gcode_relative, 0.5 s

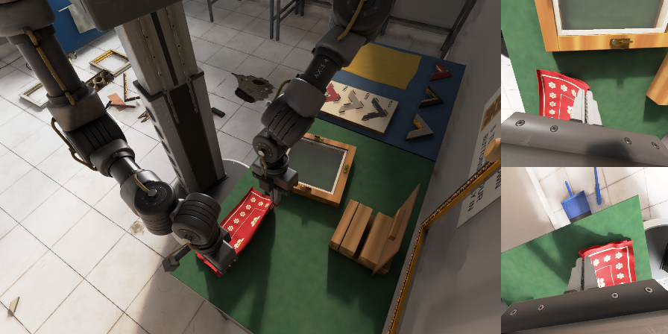R 472 -223 60, 15 -2 -99, -97 -18 -14, 2. L 420 0 62, 12 -6 -99, 97 20 11, 2. Base. Camera 695 -268 741, -48 34 -81, 63 77 -5

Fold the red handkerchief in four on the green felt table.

T1 G91 G1 X28.0 Y5.7 Z-36.2 A0.2 B3.2 C2.5 S17.2
T2 G91 G1 X27.3 Y6.4 Z-36.6 A-1.1 B1.0 C1.4 S12.2
